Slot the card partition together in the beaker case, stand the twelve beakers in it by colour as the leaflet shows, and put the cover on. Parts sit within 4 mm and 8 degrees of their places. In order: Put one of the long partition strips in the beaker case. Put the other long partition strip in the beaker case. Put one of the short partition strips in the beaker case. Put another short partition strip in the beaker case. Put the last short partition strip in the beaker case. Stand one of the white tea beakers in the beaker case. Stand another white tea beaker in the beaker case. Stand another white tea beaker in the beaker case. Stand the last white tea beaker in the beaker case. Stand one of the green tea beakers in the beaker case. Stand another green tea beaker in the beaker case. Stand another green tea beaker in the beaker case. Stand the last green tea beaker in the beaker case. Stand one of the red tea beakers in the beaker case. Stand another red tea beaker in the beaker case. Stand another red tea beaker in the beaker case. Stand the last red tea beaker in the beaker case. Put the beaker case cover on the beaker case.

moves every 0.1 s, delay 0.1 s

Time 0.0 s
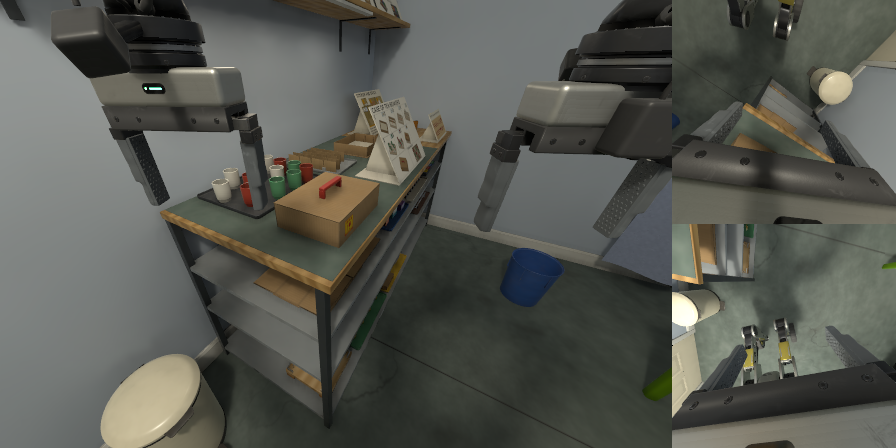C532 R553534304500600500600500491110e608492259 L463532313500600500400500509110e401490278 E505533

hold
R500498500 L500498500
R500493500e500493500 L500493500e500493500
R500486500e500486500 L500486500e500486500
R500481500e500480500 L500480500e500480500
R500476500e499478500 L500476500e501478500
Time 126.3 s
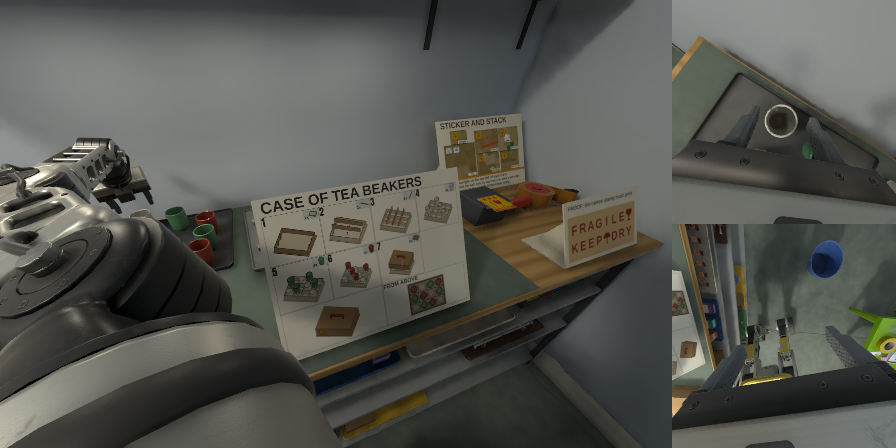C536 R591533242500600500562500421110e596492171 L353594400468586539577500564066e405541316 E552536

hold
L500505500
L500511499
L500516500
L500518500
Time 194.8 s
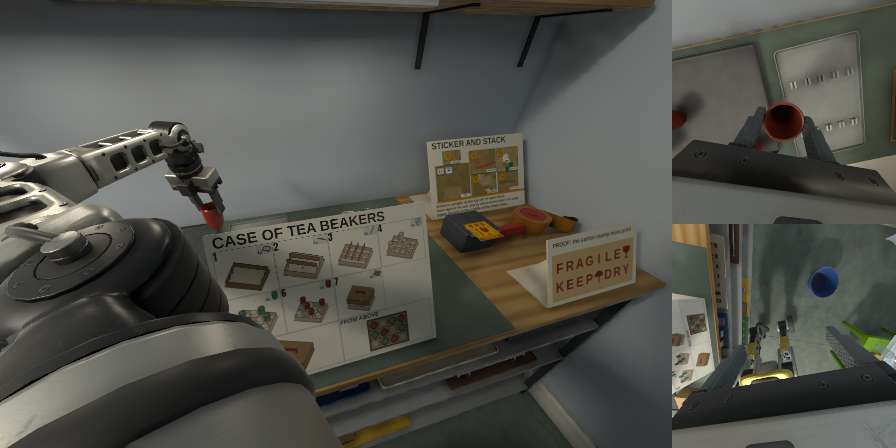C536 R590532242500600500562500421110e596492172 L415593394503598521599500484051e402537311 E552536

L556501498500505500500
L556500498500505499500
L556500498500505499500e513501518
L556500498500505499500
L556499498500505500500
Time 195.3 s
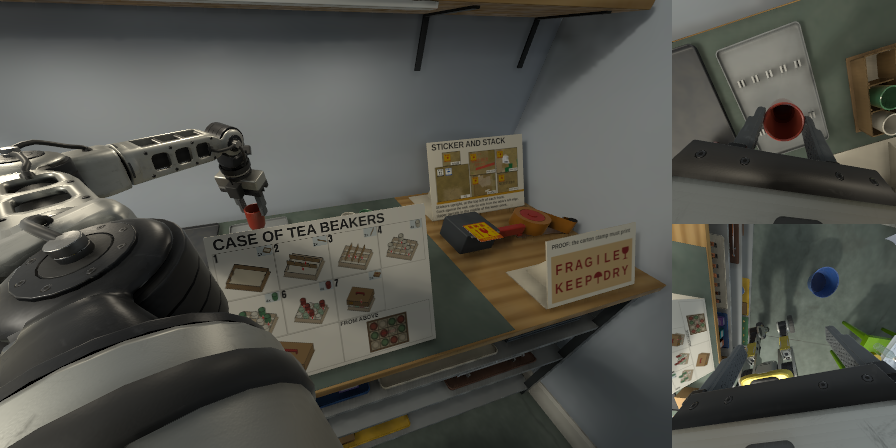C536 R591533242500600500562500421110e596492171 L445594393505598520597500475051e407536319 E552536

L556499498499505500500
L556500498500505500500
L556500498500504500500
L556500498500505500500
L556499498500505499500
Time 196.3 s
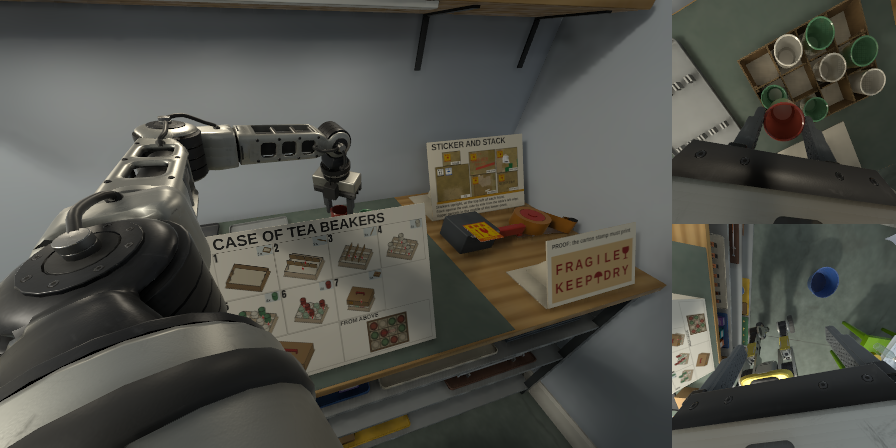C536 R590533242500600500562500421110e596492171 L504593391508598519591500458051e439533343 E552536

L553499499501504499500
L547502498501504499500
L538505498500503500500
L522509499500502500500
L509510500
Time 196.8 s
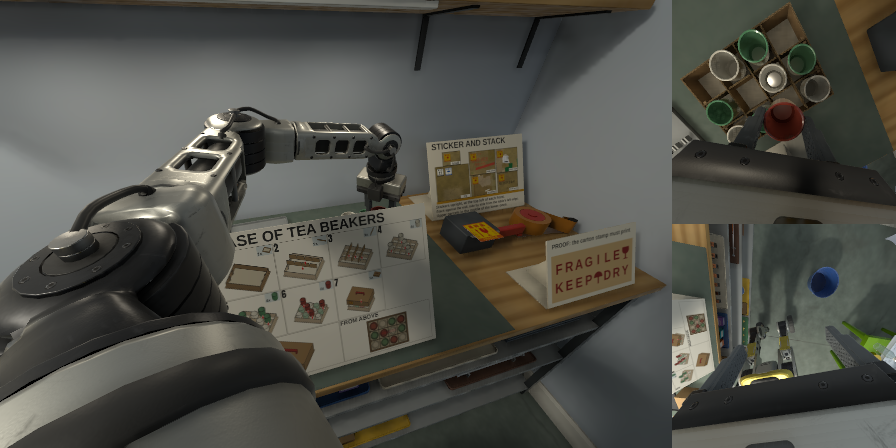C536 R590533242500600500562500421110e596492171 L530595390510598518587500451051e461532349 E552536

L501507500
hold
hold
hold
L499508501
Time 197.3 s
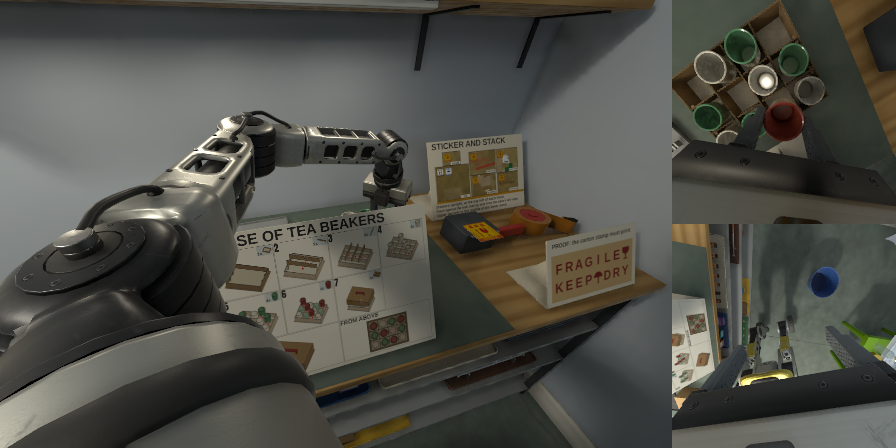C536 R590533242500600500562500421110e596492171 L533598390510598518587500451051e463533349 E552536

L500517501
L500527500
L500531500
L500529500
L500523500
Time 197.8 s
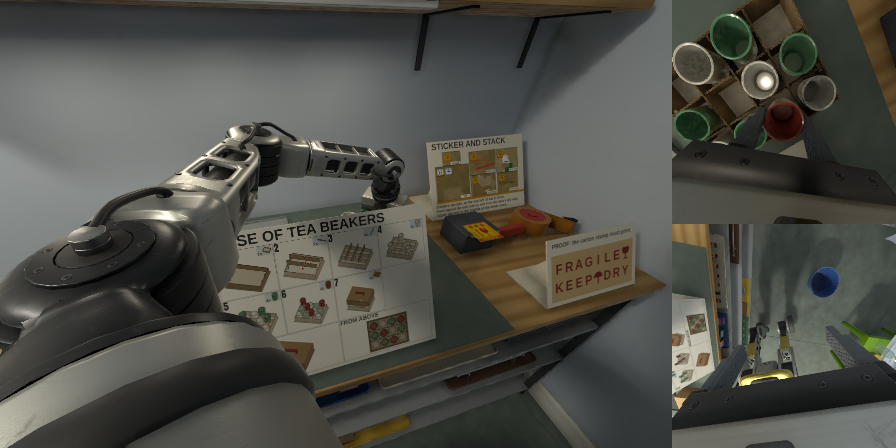C536 R590533242500600500562500421110e596492171 L533609391510598518587500451051e465536349 E552536

L500516500
L500511500
hold
L500502500
L500500500
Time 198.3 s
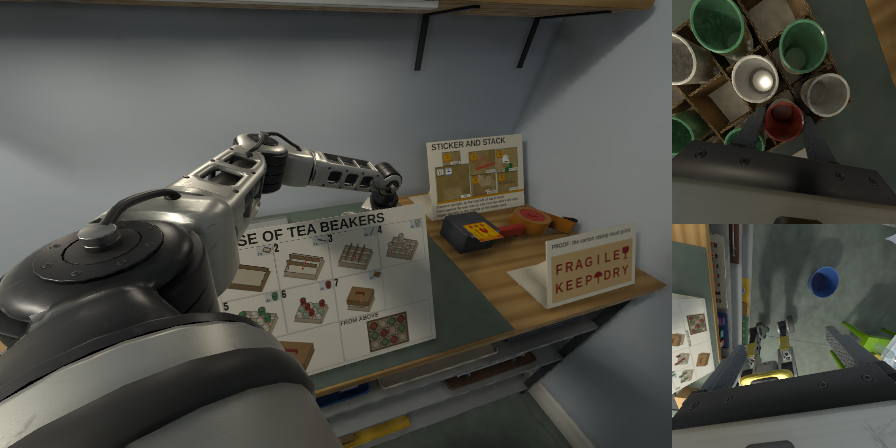C536 R591533242500600500562500421110e596492172 L533616391510598518587500451051e466540349 E552536

hold
L500500500500500500515
hold
hold
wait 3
L500492500
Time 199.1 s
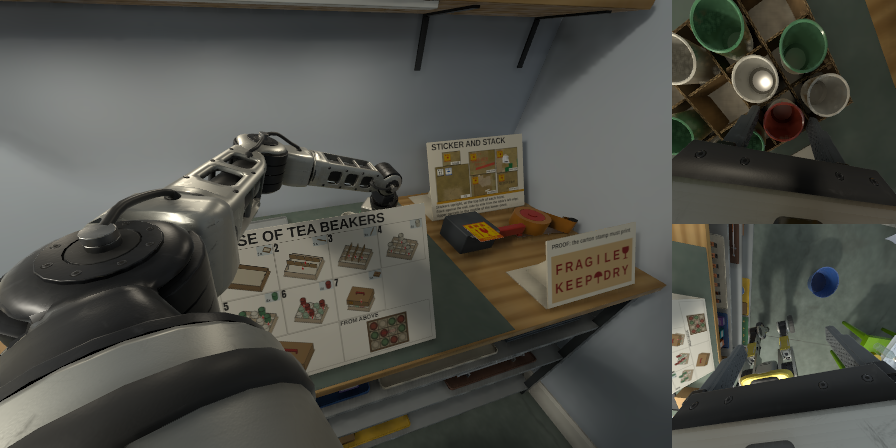C536 R591533242500600500562500421110e596492171 L533616391510598518587500451066e466540349 E552536

L498483500
L488474498500497500500
L474472496501494500500
L460481494501490499500
L450493493501488499500
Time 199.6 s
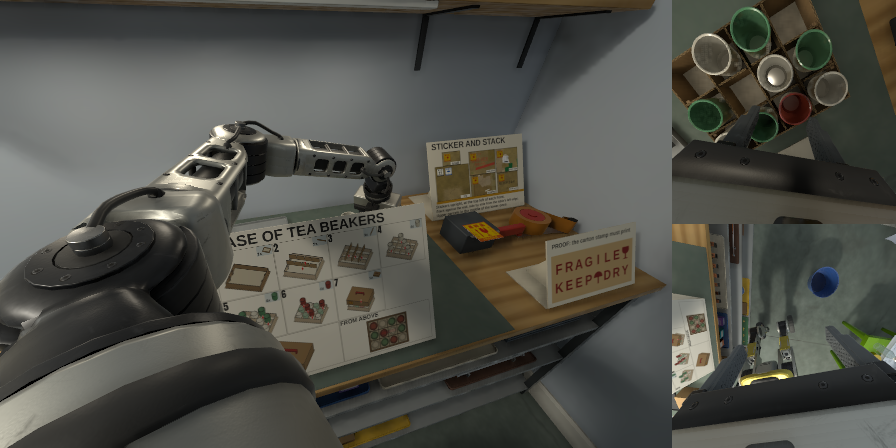C536 R590533242500600500562500421110e596492172 L525605389510598520590500456066e459536349 E552536

L446500492501487500500
L446500492501487500500
L446500492501487500500
L445500492501487500500
L445501492501487500500
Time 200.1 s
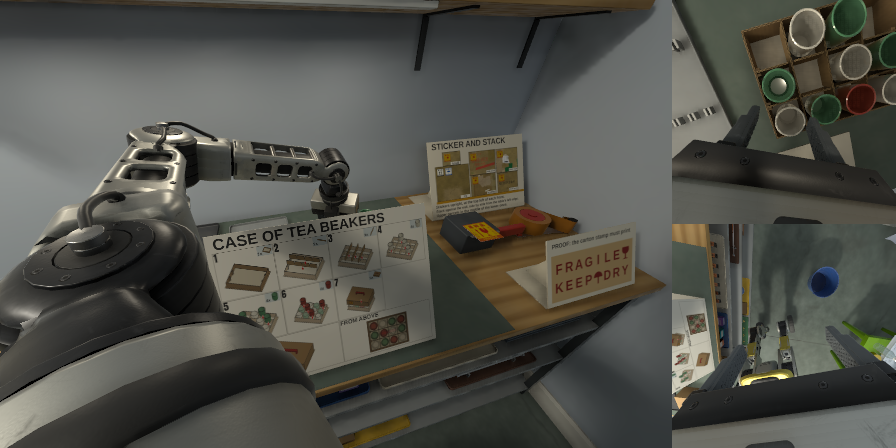C536 R591533242500600500562500421110e596492172 L497604385505597524598500479066e434534341 E552536

L446501492502487500500
Re500500500 L446500492502487500500e463501470
L446500492501487500500
L446500492501487500500
L445500492501487501500
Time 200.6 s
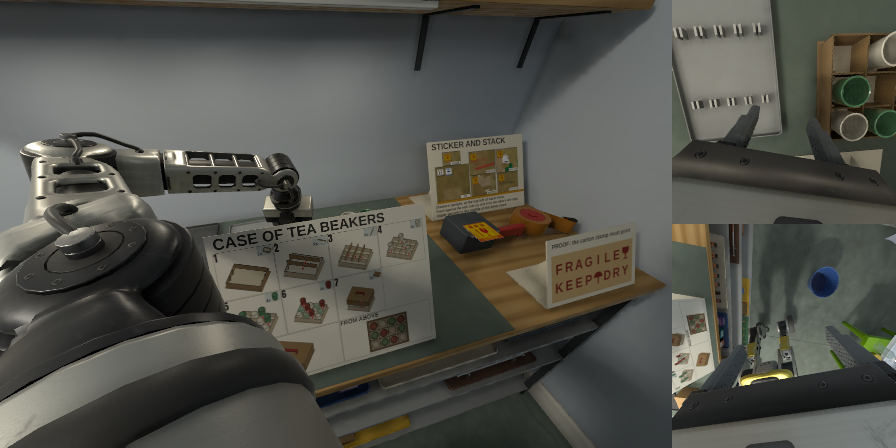C536 R591533242500600500562500421110e596492172 L468605381500596528600500503066e413534326 E552536

L445500492502487501500
L446500492502487500500e477501463
L445500491501487500500
L445500491501487501500
L445500492501487501500
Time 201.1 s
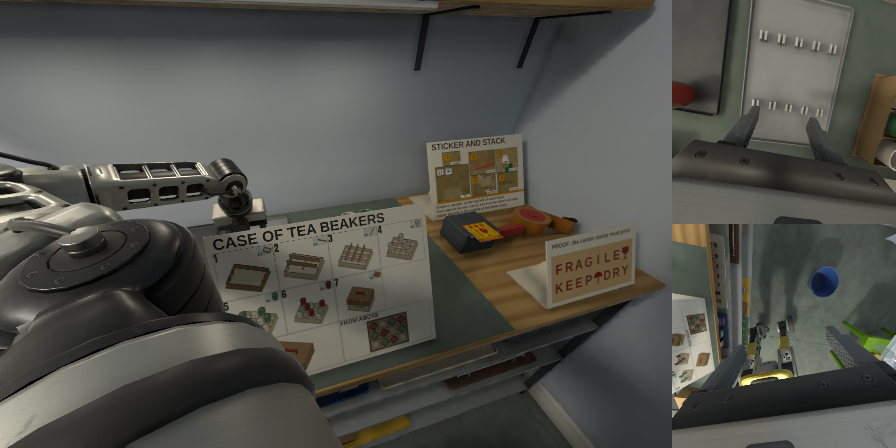C536 R591533242500600500562500421110e596492172 L438605376492595529596500527066e400534307 E552536

L446500492502487501500e488498469
L446500491502488501500e491501471
L445500491501487501500e492501474
L445500492501487501500e494500477
L446500492501487501500e496500480
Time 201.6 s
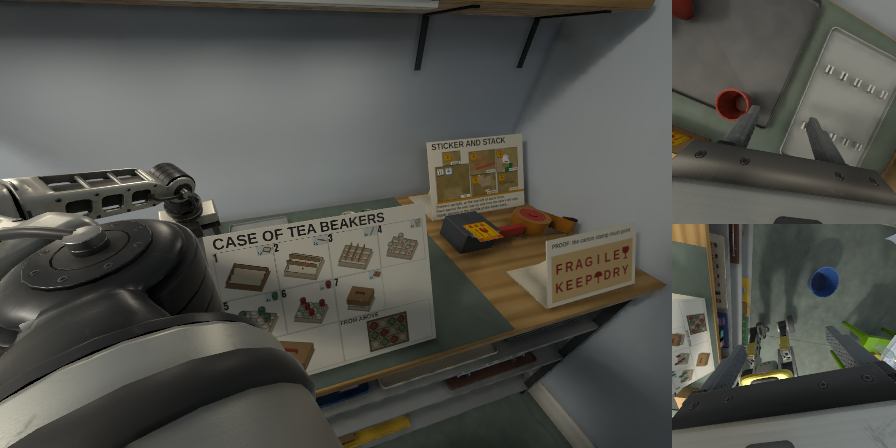C536 R590533242500600500562500421110e596492172 L409604371484594529587500549066e394533291 E552536

L445500491501487501500e497500483
L445500491502487501500e497500486
L445500491502487501500e498500488
L446499491501487502500e499502492
L446499491501487502500e500504496
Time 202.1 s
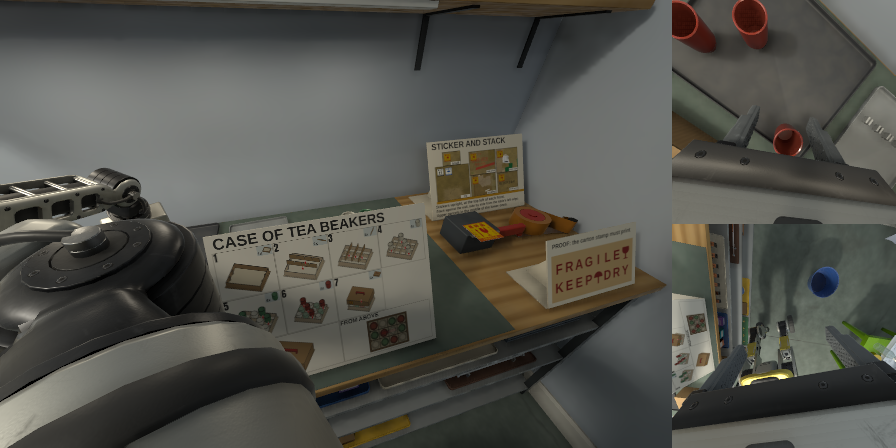C536 R591533242500600500562500421110e596492172 L380604366476593527573499568066e393533283 E552536

L445500491501487502500e500506500
L445500490501487501500
L446500491501487501500
L447499491501488502500
L449500491501488502500
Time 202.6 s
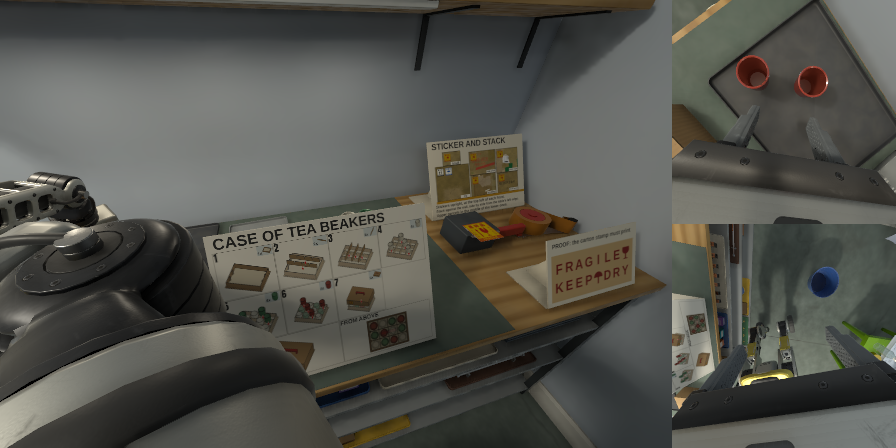C536 R590533242500600500562500421110e596492172 L351604361468592521555500584066e393535283 E552536

L455502492501489502500
L463504494501491502500
L478507497500495501500
L491509499
L499507500
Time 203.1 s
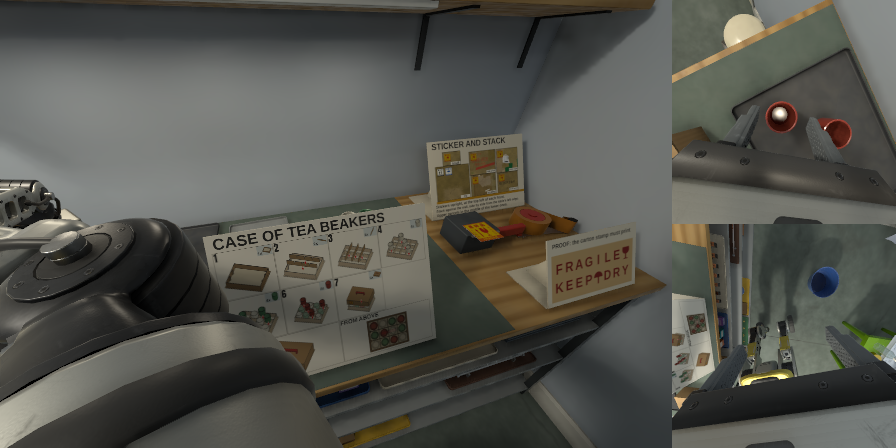C536 R591533242500600500562500421110e596492171 L332606358464592517542500591066e395540292 E552536

hold
L500500500
hold
L500501500
L500505500
L500510500
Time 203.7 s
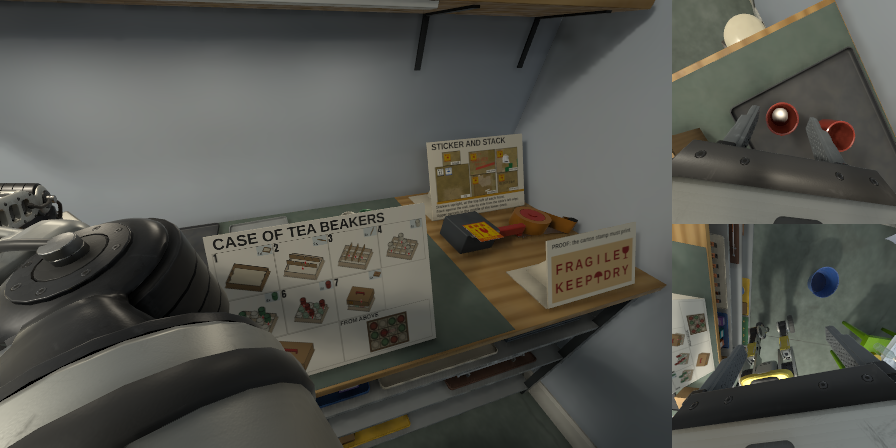C536 R591533242500600500562500421110e596492171 L332608358463591517542500591066e395541293 E552536

L500515501
L500518501500499501500
L499515500
L499509499500500500500
L500504499
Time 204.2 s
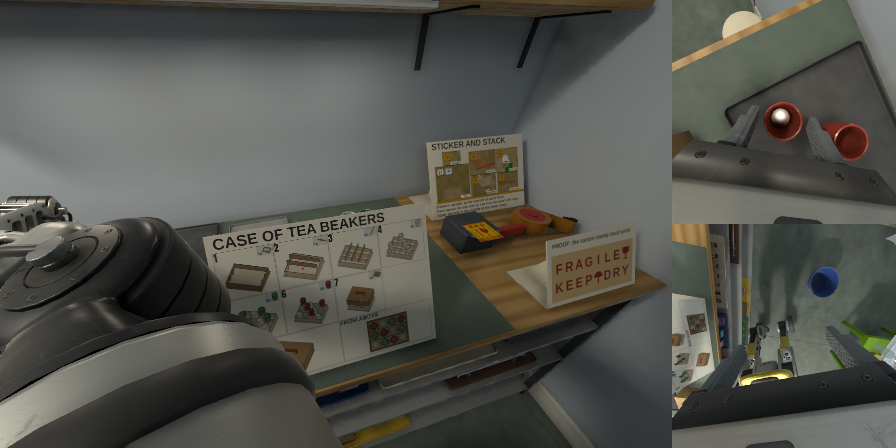C536 R590533242500600500562500421110e596492171 L332615358462591517541500591066e396545295 E552536

hold
hold
hold
L500500500500500500482
hold
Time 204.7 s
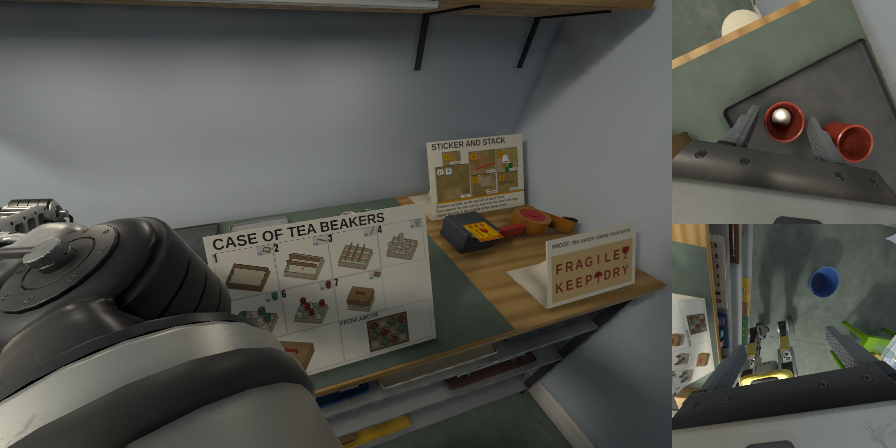C536 R590533242500600500562500421110e596492171 L332616358463591517541500591063e396546295 E552536

hold
L500500500500500500495
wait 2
L500492500e499499497
L500482500
L500467500
L501456501
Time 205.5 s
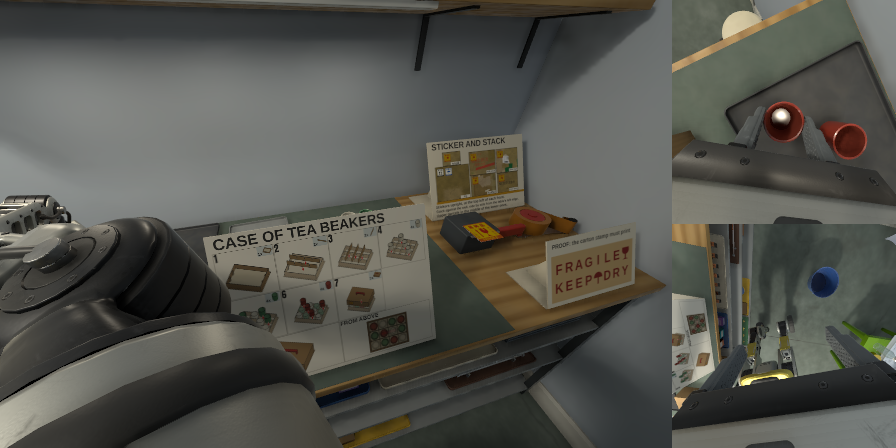C536 R590533242500600500562500421110e596492171 L332613358463591517541500591051e396545293 E552536

L505454509
L510461519
L518477533
L525493543500501500500
L529500547
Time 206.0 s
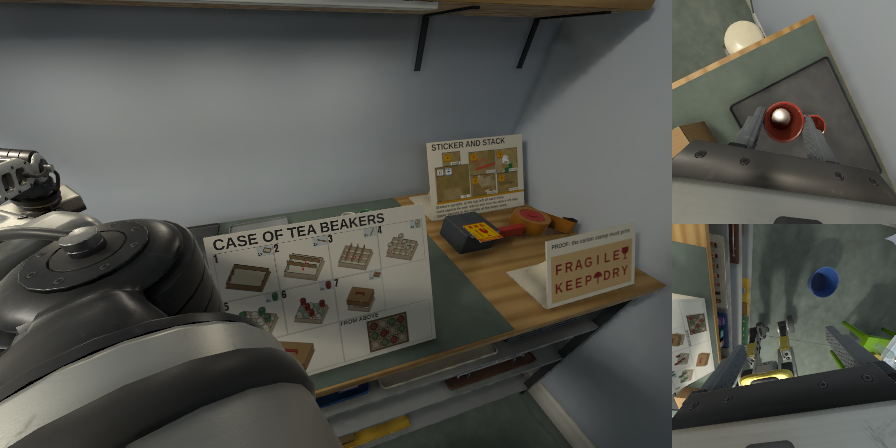C536 R590533242500600500562500421110e596492172 L336593365463591517542500591051e396533296 E552536

L530500545e517505534
L532500543
L535500541501501500500
L537500539
L539499537500501500500
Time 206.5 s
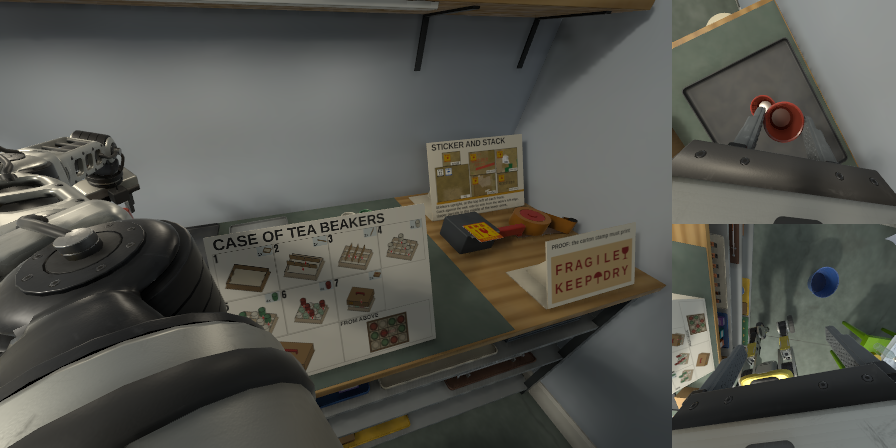C536 R590533242500600500562500421110e596492171 L353593389463591517543500590051e404535315 E552536

L541500535500501500500
L543500533
L545500529500501500500
L547500526
L548500523500501500500
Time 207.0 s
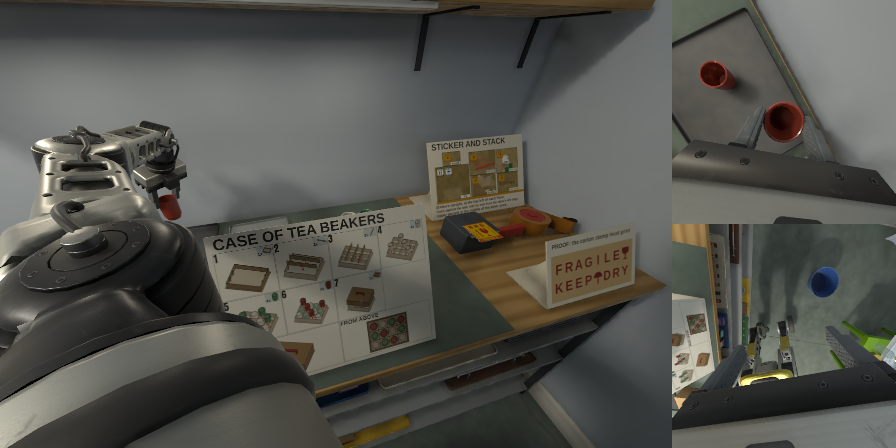C536 R591533242500600500562500421110e596492171 L375593407463591518544500590051e416534329 E552536

L550500521500501500500
L551500518500501500500
L552500515500501500500
L553499511500501500500
L553499508
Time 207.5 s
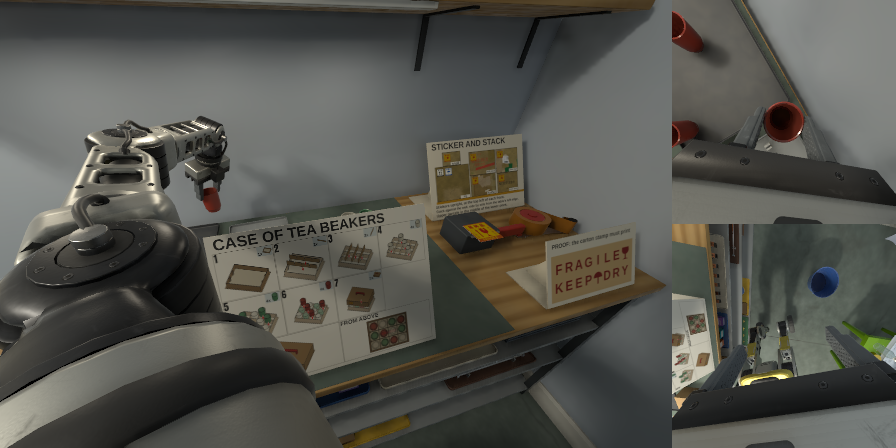C536 R591533242500600500562500421110e596492171 L402593418464591519545500589051e425534336 E552536

L554500506500501500500
L554500504
L554500501
L554500498500501499500
Re500501500 L554500496e517496508
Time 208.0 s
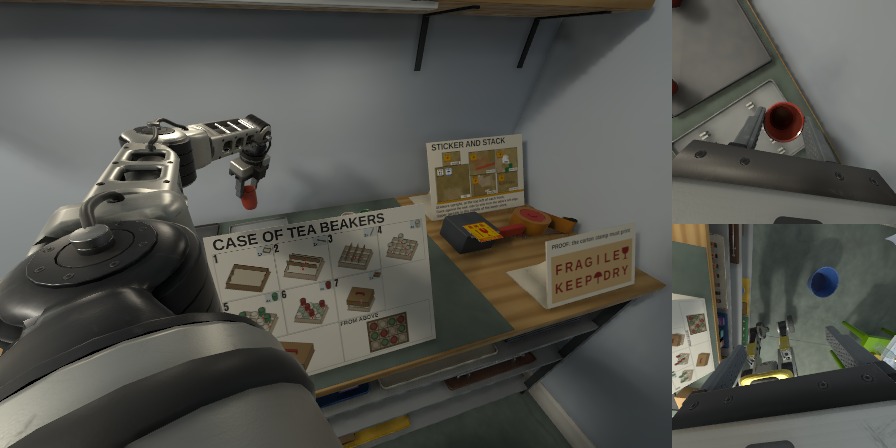C536 R590533242500600500562500421110e596492171 L430593421464591519547500588051e433534341 E552536

L553500494
L553499492
L553501490
L553500489500501500500
L552500488
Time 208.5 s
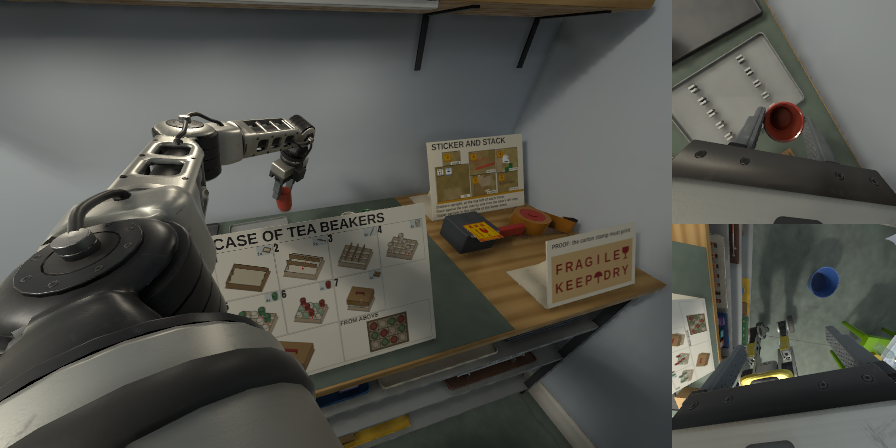C536 R591533242500600500562500421110e596492171 L459593418464591520547500588051e443533345 E552536

L552500487
L552500486
L552500484
L552500483
L551500483499501500500
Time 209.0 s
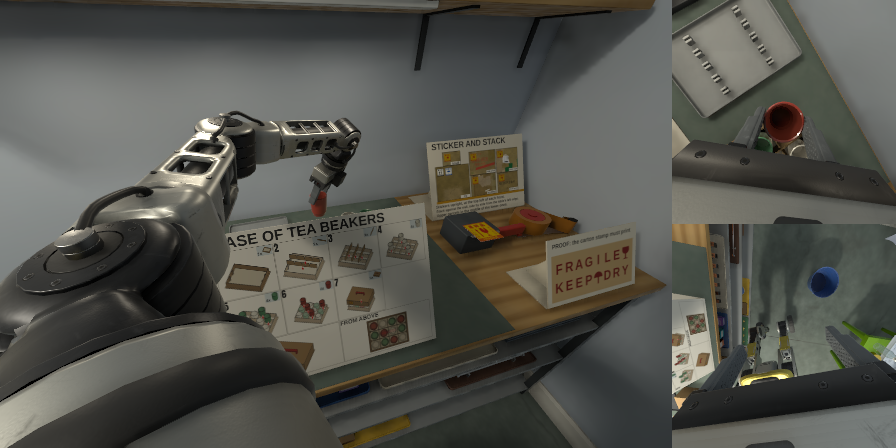C536 R590533242500600500562500421110e596492171 L487593410464591520548500588051e457533348 E552536

L549501483
L542503484e529498500
L532506488
L519508493
L507510497
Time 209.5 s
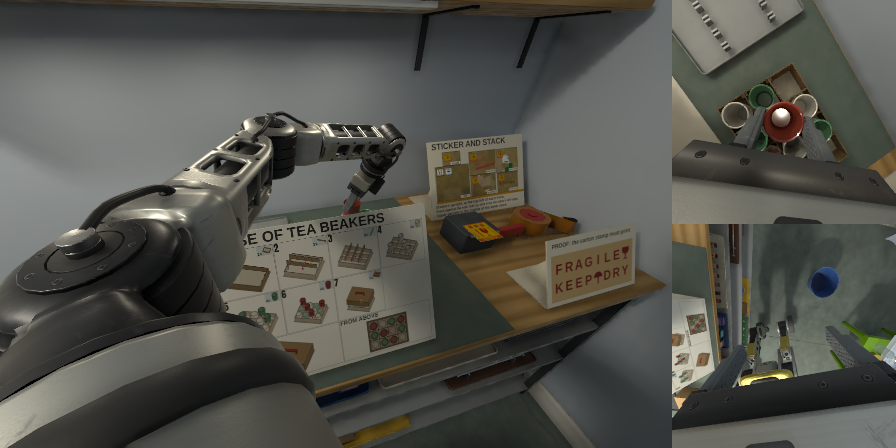C536 R590533242500600500562500421110e596492172 L510594402464591520549500587051e473533349 E552536

L501507500
hold
hold
hold
L500508500
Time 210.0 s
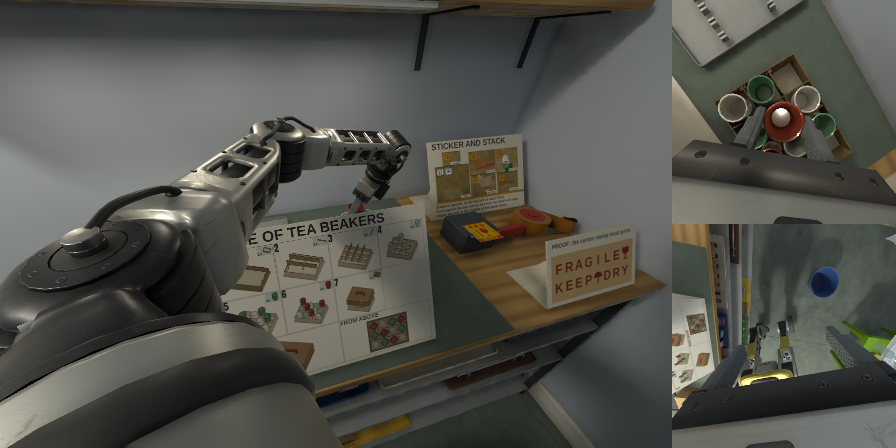C536 R590533242500600500562500421110e596492171 L512597402464591520549500587051e475535349 E552536

L500517500
L500526499
L500530500501500500500
L500529500
L500523500
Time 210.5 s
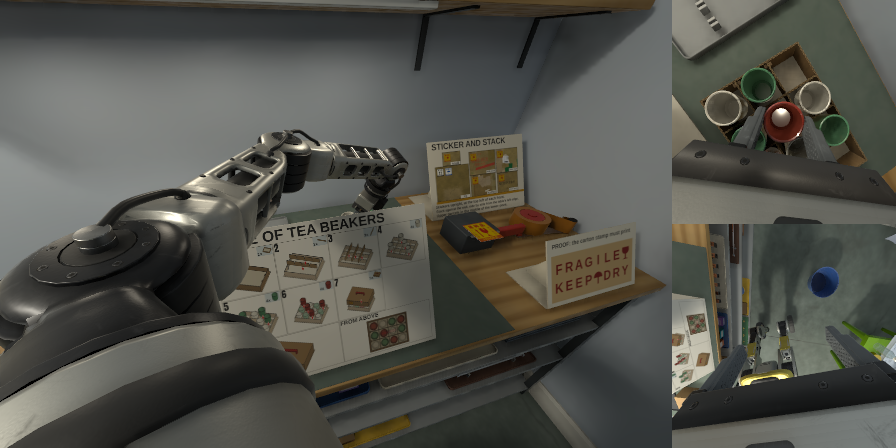C536 R591533242500600500562500421110e596492171 L512609401464591520549500587051e476539348 E552536

L500516500
L500511500
L500506500
hold
hold
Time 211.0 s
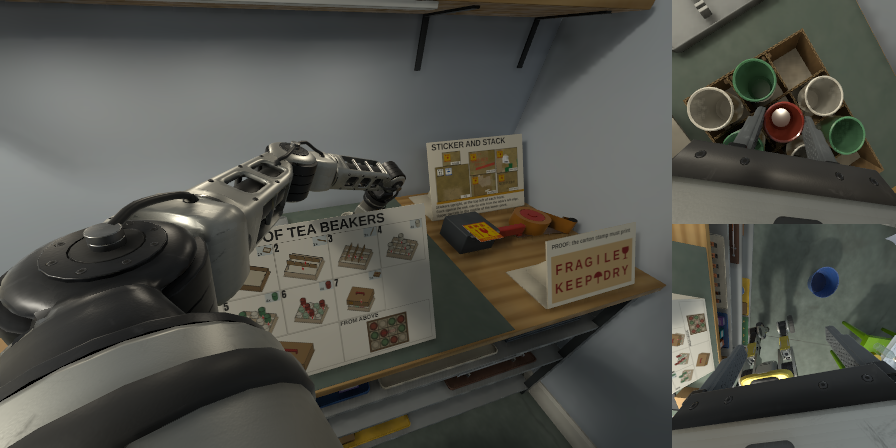C536 R591533242500600500562500421110e596492172 L512616402464591520549500587051e478543348 E552536

L500500500500500500515
hold
hold
L500500500
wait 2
L500492500
L498482500
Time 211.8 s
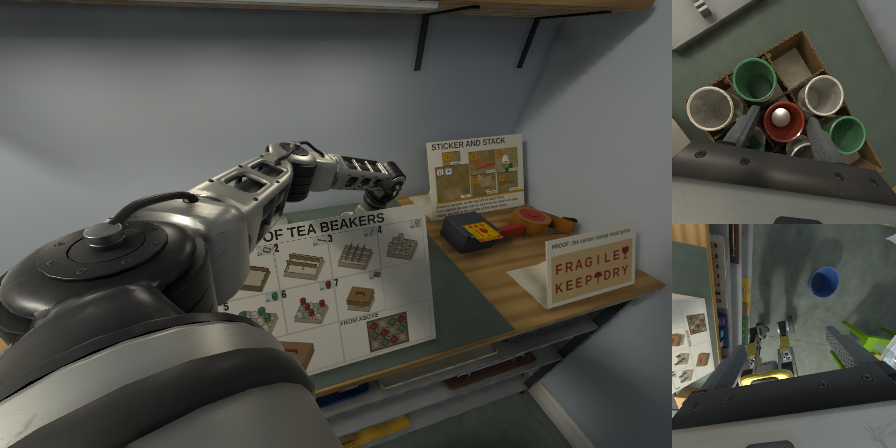C536 R591533242500600500562500421110e596492171 L512616401464591520549500587066e478543347 E552536

L487473498
L472472496500501500500
L458482495
L449494494
L445500493499501500500
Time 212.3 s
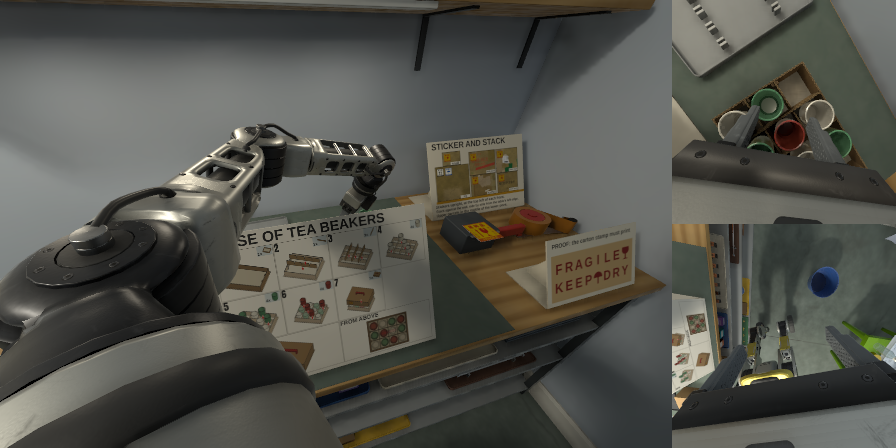C536 R591533242500600500562500421110e596492172 L502604400465591521550499587066e464537349 E552536

L445500493
L445500493
L445500493
L445500493500501500500
L445500494
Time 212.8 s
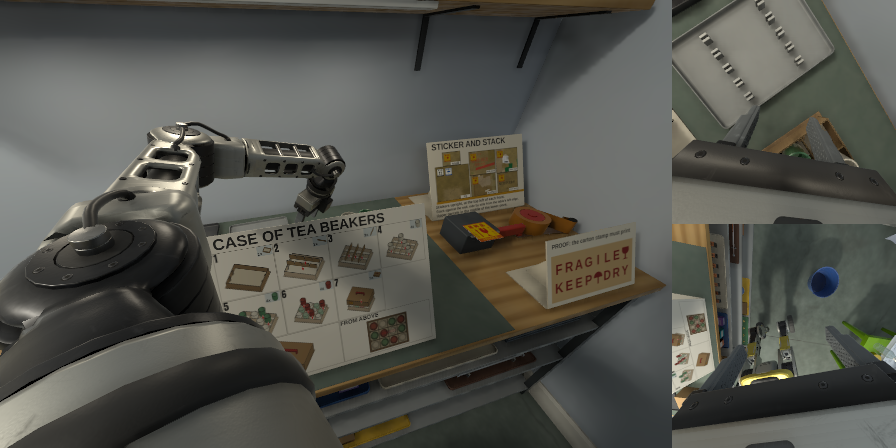C536 R591533242500600500562500421110e596492171 L472604396465591521551500586066e436535342 E552536

L445500493500501500500
L445500493
L445500493500501501500e468499473
Re500502500 L445500494e470501472
L445500493e474501470
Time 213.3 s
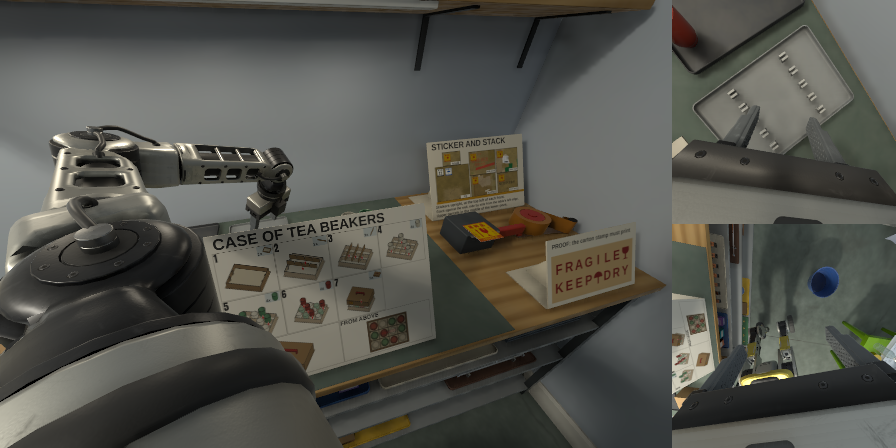C536 R591533242500600500562500421110e596492172 L443604392465591522552499585066e416533329 E552536

L445500493500501500500e476499472
L445500493e479498472
L445500493e482498474
L445500493500501500500e485499476
L445500493e487499478
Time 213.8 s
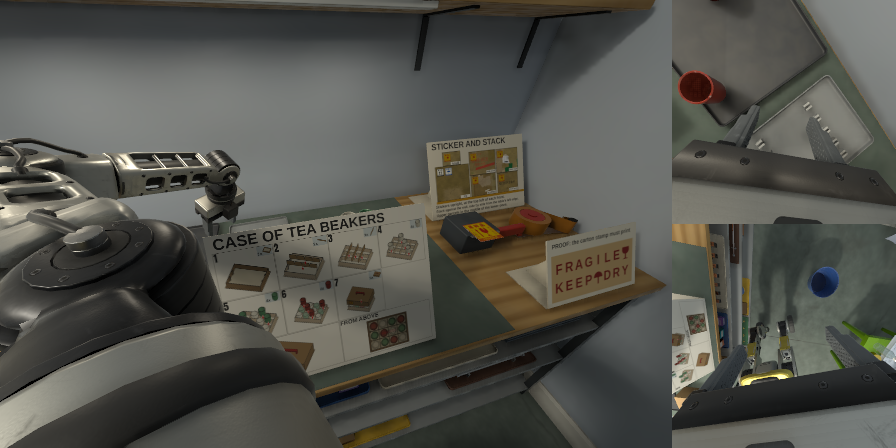C536 R590533242500600500562500421110e596492172 L414604389466591522554500584066e404533314 E552536

L445500493e490500480
L445500494500501500500e491500483
L445500494e494502486
L446499493e495502489
L445500493500501500500e497506492
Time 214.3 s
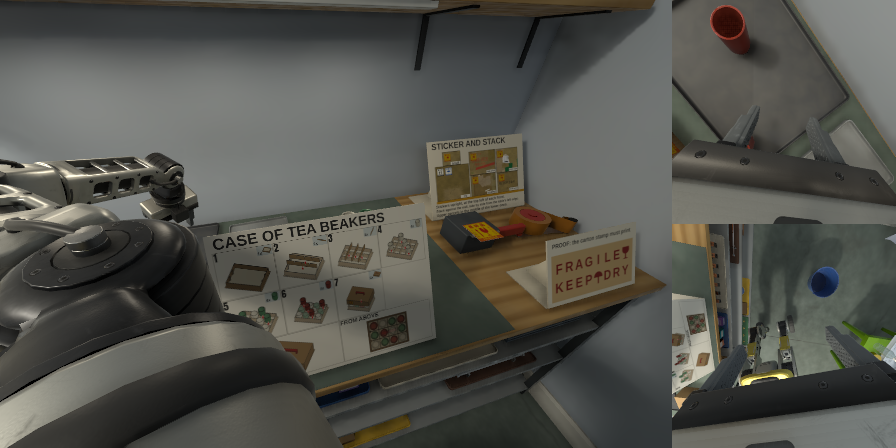C536 R591533242500600500562500421110e596492172 L384604385466591523555500583066e398533304 E552536

L445500493
L446500493500501501500
L448500494
L454501495
L462503496500501500500
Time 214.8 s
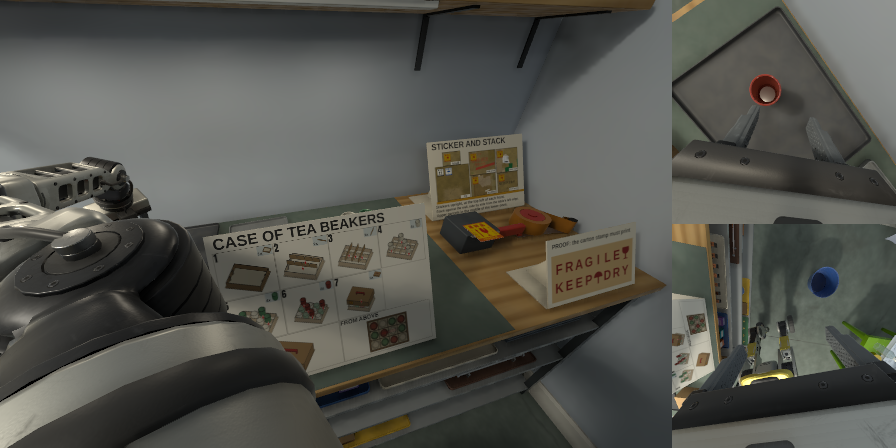C536 R590533242500600500562500421110e596492172 L355604381466591523556500583066e398536303 E552536

L478507497
L491509499
L498506500
hold
hold
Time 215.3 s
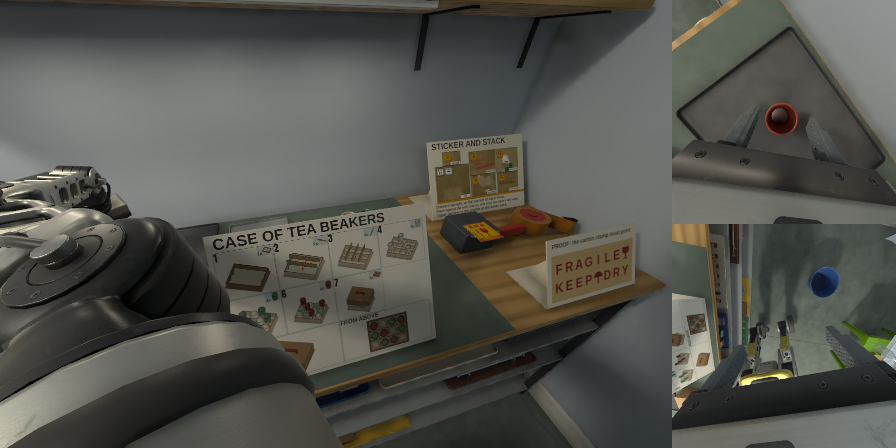C536 R591533242500600500562500421110e596492172 L345607380467591523557500582066e401541307 E552536

L500505500
L500511500
L500516500
L500518500
L500515500
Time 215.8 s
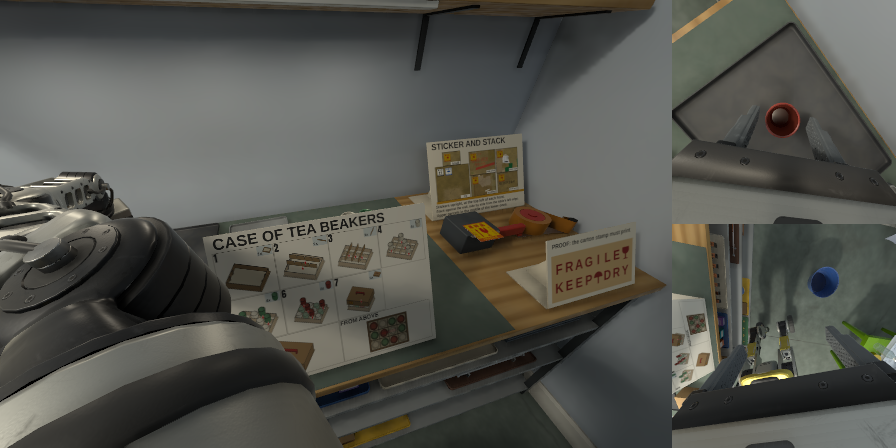C536 R590533242500600500562500421110e596492172 L345611380467591523557500582066e401543308 E552536

L500510501
L500505500
hold
hold
hold
hold
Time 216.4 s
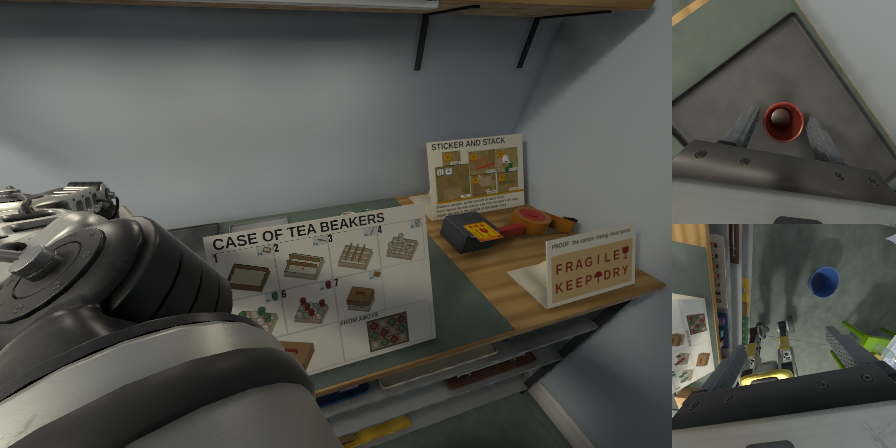C536 R590533242500600500562500421110e596492172 L345616380467591523557500582066e403546310 E552536

L500500500500500500481
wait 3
L500500500500500500495
hold
hold
L500492500
L500481500
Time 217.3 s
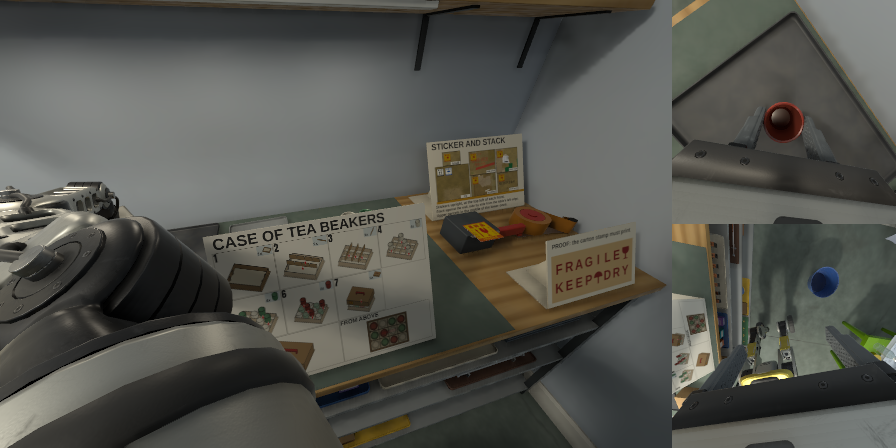C536 R590533242500600500562500421110e596492172 L345616380467591523557500582051e403546310 E552536

L500467500e493483489
L501456501e492479490
L506454508e496479498
L514461517
L524478529500499500500
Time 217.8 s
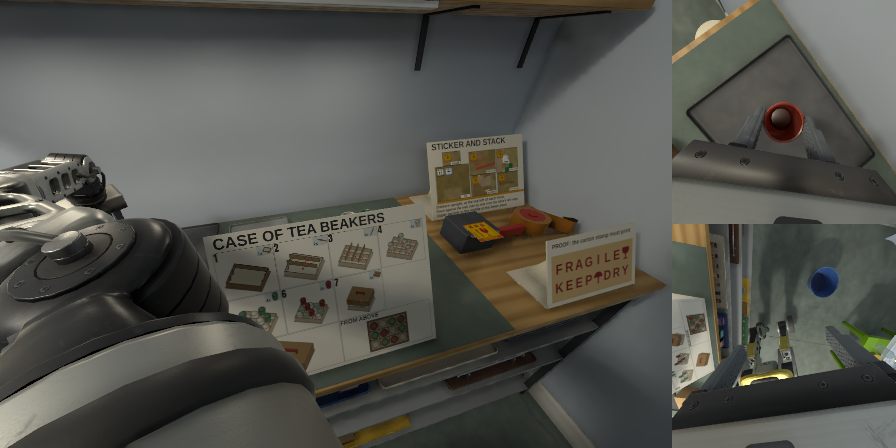C536 R591533242500600500562500421110e596492172 L345598381467591523557500582051e400537307 E552536

L531493537
L537500539
L539500537500499501500
L542499534
L544500532500499500500
